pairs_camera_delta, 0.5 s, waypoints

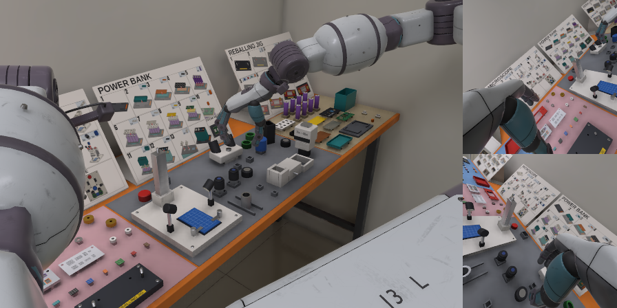R 28 -43 1123, -1 88 48, -97 -11 20, 62, tips 21 18 153, 30 99 155, 6 102 154. L -290 78 681, 2 88 47, 48 40 -78, 119, tips 22 14 152, 30 -130 154, 6 -130 154. Base. Camera 608, -2 -88 -47

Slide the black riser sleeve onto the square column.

R: position x=+53 y=-54 z=+107 rotation rx=-0.6 ry=-18.4 rz=-10.8 grip=-15 thumb thumb_x=+0 thumb_y=+5 thumb_z=+0 index index_x=+0 index_y=-8 index_z=+0 middle middle_x=-1 middle_y=-9 middle_z=+0 | L: position x=+0 y=+1 z=+0 rotation rx=-0.1 ry=+0.0 rz=-0.1 | base forward=+0 left=+0 turn_left=+0.0
